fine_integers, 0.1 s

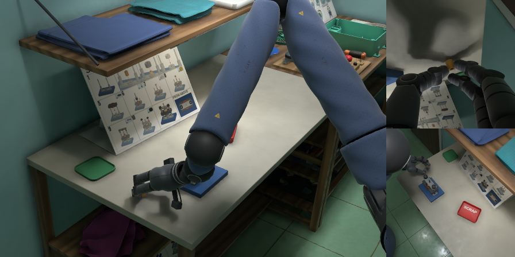R 653 -526 33, 54 -54 -65, 83 46 31, 2, tips 0 -14 176, 15 15 178, -15 5 176. Base. Camera 592 629 904, -5 -86 -50, -100 4 3
65253,-52594,3334,12930,18794,-1991,193,0,-1428,17579,1517,1509,17805,-1517,520,17589,0,0,0

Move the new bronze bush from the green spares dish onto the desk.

65279,-52605,2969,12927,18802,-1994,0,0,-868,17411,1517,829,17610,-1517,563,17587,5,-2,-1
